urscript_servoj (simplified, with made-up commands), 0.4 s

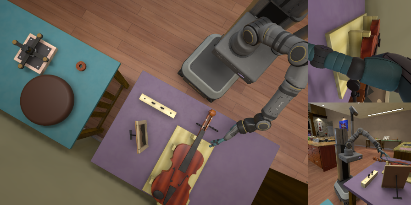R joints -70 39 -34 101 -60 41 64, 510 192 94, 22 -66 -72, 97 24 9, 81, tips 95 -6 55, 21 103 97, 4 129 86. Torso joints 425. Base. Camera 679 -84 1108, -6 -5 -100, -67 74 0
servoj([-1.2246, 0.6756, -0.5967, 1.7696, -1.0425, 0.7114, 1.1234])
rq_move(0)
set_thumb([0.095, -0.006, 0.055])
set_index([0.021, 0.103, 0.097])
set_middle([0.004, 0.129, 0.086])
set_torso([0.425])
set_base([0.000, 0.000, 0.0000])

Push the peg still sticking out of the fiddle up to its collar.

servoj([-1.2112, 0.6932, -0.5883, 1.7687, -1.0845, 0.6888, 1.0324])
set_thumb([0.103, 0.004, 0.032])
set_index([0.021, 0.113, 0.091])
set_base([0.000, 0.000, -0.0004])
